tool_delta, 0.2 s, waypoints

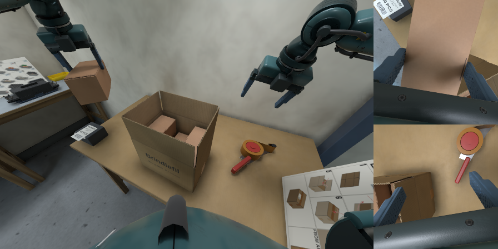R 242 202 362, -3 93 37, 92 17 -35, 100. L -367 142 480, -6 96 28, 93 -5 37, 88. Base. Head -4 41. Camera 598, 0 66 75, 100 0 0

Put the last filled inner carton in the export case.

R500500500500500500500 L490525464496501512488 B500500500
